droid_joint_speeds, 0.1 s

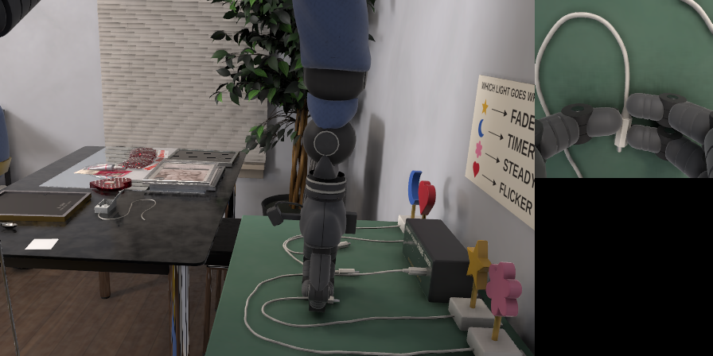R joints 33 126 -91 127 -33 -1 83, 132 -743 2, 0 1 -100, 99 13 0, 3, tips 0 -13 157, 15 11 160, -15 13 159. Torso joints 720. Camera -593 -825 402, 94 22 -26, 24 -97 3

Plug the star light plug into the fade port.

[0.00, 0.00, 0.00, 0.00, 0.00, 0.00, 0.00, 1.00, 0.000, 0.000, 0.000, 0.000, 0.000, 0.000, 0.000, 0.000, 0.000, 0.000]
